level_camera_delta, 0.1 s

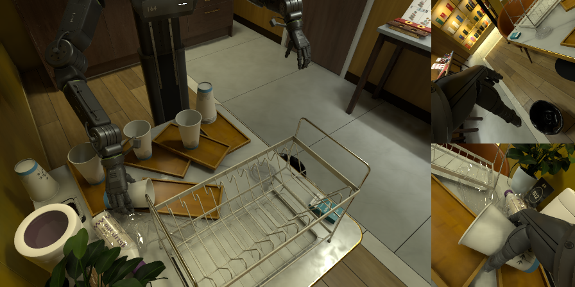R -259 712 469, 21 98 2, 9 0 -100, 81, tips 13 -13 102, 17 88 105, 4 92 104, -11 92 101, -24 90 84. L 313 550 1004, 0 100 0, -41 0 91, 81, tips 13 10 103, 18 -89 104, 3 -89 105, -11 -90 102, -24 -88 86. Base. Camera 1509, 0 71 70, 100 0 0

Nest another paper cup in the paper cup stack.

R500500500500500500499t500507502i501493501m500494501r500493501l501496503 L500500500500500500500
